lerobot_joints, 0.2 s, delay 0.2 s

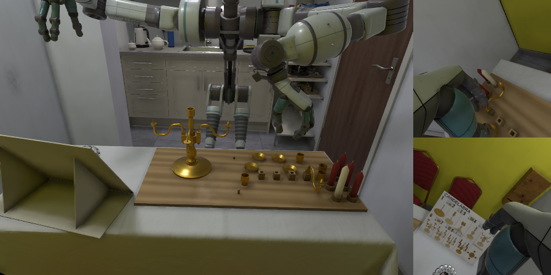R joints 32 97 14 114 89 -73 26, 604 -509 488, 0 0 -100, 100 0 0, 119, tips 21 -14 152, 30 130 154, 6 130 155. L joints 126 47 -111 116 73 -104 141, 645 251 214, -8 -4 -100, -28 -96 6, 35, tips 21 -30 153, 34 -85 154, 9 -86 154. Torso joints 454. Base. Camera 1419 96 565, -88 -14 -46, -16 99 1
{"right_j1.pos": 32.5, "right_j2.pos": 96.9, "right_j3.pos": 14.4, "right_j4.pos": 113.5, "right_j5.pos": 89.0, "right_j6.pos": -72.8, "right_j7.pos": 26.3, "right_grip.pos": 100, "right_thumb_x.pos": 21.3, "right_thumb_y.pos": -13.6, "right_thumb_z.pos": 151.9, "right_index_x.pos": 30.0, "right_index_y.pos": 129.6, "right_index_z.pos": 153.6, "right_middle_x.pos": 5.7, "right_middle_y.pos": 130.3, "right_middle_z.pos": 154.5, "left_j1.pos": 126.2, "left_j2.pos": 46.6, "left_j3.pos": -111.0, "left_j4.pos": 116.2, "left_j5.pos": 72.6, "left_j6.pos": -103.6, "left_j7.pos": 141.0, "left_grip.pos": 29, "left_thumb_x.pos": 21.0, "left_thumb_y.pos": -30.3, "left_thumb_z.pos": 152.9, "left_index_x.pos": 33.7, "left_index_y.pos": -85.3, "left_index_z.pos": 154.4, "left_middle_x.pos": 8.9, "left_middle_y.pos": -85.8, "left_middle_z.pos": 154.0, "t1.pos": 453.7, "forward.pos": 0.0, "left.pos": 0.0, "turn_left.pos": 0.0}

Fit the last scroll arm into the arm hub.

{"right_j1.pos": 32.6, "right_j2.pos": 96.9, "right_j3.pos": 14.4, "right_j4.pos": 113.5, "right_j5.pos": 89.2, "right_j6.pos": -73.0, "right_j7.pos": 26.3, "right_grip.pos": 100, "right_thumb_x.pos": 21.2, "right_thumb_y.pos": -13.5, "right_thumb_z.pos": 151.9, "right_index_x.pos": 30.0, "right_index_y.pos": 129.5, "right_index_z.pos": 153.6, "right_middle_x.pos": 5.7, "right_middle_y.pos": 130.2, "right_middle_z.pos": 154.5, "left_j1.pos": 121.2, "left_j2.pos": 48.5, "left_j3.pos": -112.7, "left_j4.pos": 106.1, "left_j5.pos": 76.2, "left_j6.pos": -106.5, "left_j7.pos": 150.3, "left_grip.pos": 29, "left_thumb_x.pos": 21.0, "left_thumb_y.pos": -30.0, "left_thumb_z.pos": 152.9, "left_index_x.pos": 33.7, "left_index_y.pos": -85.3, "left_index_z.pos": 154.4, "left_middle_x.pos": 8.8, "left_middle_y.pos": -85.8, "left_middle_z.pos": 154.0, "t1.pos": 452.2, "forward.pos": 0.0, "left.pos": 0.1, "turn_left.pos": 0.0}
